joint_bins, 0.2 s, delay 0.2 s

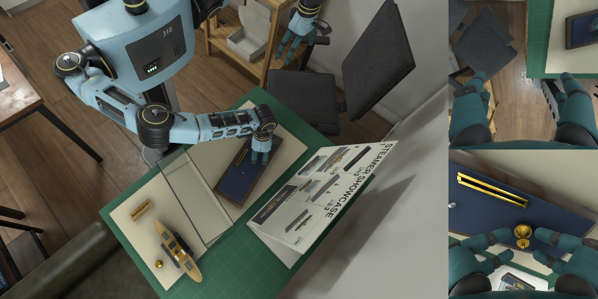R joints 87 -7 -104 58 92 -72 -60, 513 91 860, 9 5 -99, -58 82 -1, 29, tips 19 -23 109, 19 23 109, -19 22 109, -19 -22 109. L joints 148 81 -126 115 106 -106 124, 378 366 1083, 0 0 -100, 0 -100 0, 112, tips 19 66 131, 19 -66 131, -19 -66 131, -19 66 131. Torso joints 681. Base. Camera 702 -278 1687, -32 30 -90, 69 72 0

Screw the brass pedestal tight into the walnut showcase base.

124 126 132 123 132 121 35 67 128 128 128 128 128 128 128 128 128 128 128 128 128 128 128 128 127 128 128 255 128 128 128 128 128 128 128 128 128 128 128 128 129 128 128 128
